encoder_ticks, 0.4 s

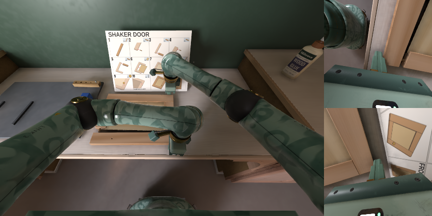R joints 78 2 -67 52 80 -99 -13, 652 -40 794, 21 0 -98, 98 -2 21, 0. L joints 76 2 -92 102 111 -126 53, 352 -36 782, -1 15 -99, 100 -2 -1, 0. Torso joints 244. Base. Head 0 53. Camera 182 0 1270, 60 0 -80, 0 -100 0
2937,2070,1287,2640,2957,918,1900,0,2918,2068,1005,3204,3310,615,2651,0,244,0,0,2048,2048,2649

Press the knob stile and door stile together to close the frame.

2923,2053,1281,2590,2927,969,1864,0,2891,2069,1025,3167,3282,608,2611,1,245,0,0,2048,2047,2649
